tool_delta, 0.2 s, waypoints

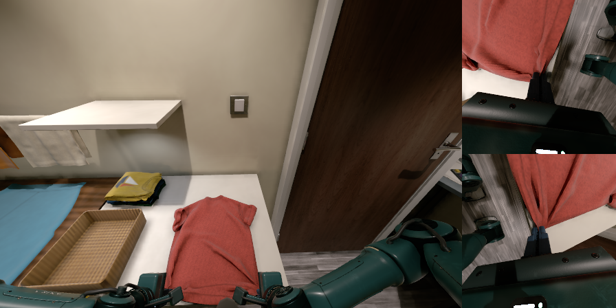R 86 568 164, -11 91 39, -3 -40 92, 2. L -179 567 163, 14 90 41, 2 41 -91, 3. Base. Head -1 31. Camera 597, 0 52 85, 100 0 0

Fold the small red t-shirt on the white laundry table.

R500500500500501501515 L500500500500498500514 B500500500
